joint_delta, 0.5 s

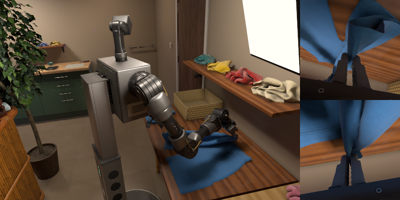R joints 20 10 -11 92 0 -79 24, 638 -294 89, 54 -13 -83, 23 97 0, 6. L joints 20 7 -73 126 -34 -97 87, 301 -76 128, 50 -36 -79, 44 89 -13, 10. Torso joints 841. Base. Camera -296 -983 822, 42 82 -40, 88 -48 -6

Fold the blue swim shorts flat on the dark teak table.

R479493590479465506468501 L550461436423493589577491
